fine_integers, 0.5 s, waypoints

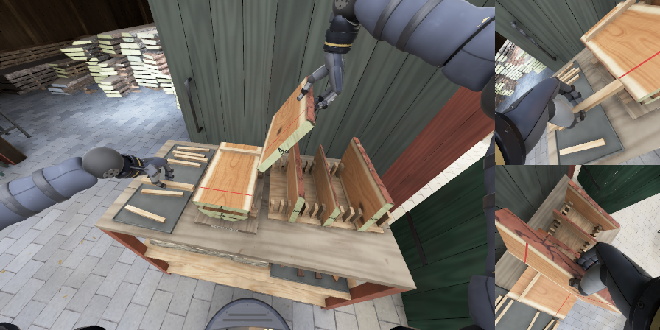R 620 -176 1280, 11 60 -79, -14 -78 -61, 17, tips 14 27 124, 21 60 126, 2 59 125, -12 58 122, -28 54 110. L 505 291 1037, 0 -2 -100, -98 21 -1, 13, tips 15 -33 124, 24 -61 125, 6 -61 125, -10 -42 57, -22 -41 51. Base. Head 0 45. Camera 133 0 1497, 71 0 -71, 0 -100 0
62015,-17598,128018,-24760,2237,-766,1749,1375,2675,12446,2060,5965,12624,203,5884,12547,-1226,5757,12193,-2831,5437,10954,50509,29094,103691,19735,-24306,286,1309,1519,-3271,12388,2363,-6095,12534,581,-6066,12496,-975,-4164,5656,-2184,-4140,5111,0,0,0,12,7865

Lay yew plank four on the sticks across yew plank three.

61855,-17616,128418,-24606,2212,-810,255,1751,7864,9446,1889,2607,10773,457,4291,11751,-1140,5017,11901,-2743,5252,10808,49375,17947,107913,19821,-24214,303,0,1637,-4759,11924,2257,-5313,12268,551,-5337,12188,-1029,-4221,5600,-2137,-4106,5168,-2,1,-2,8,7865
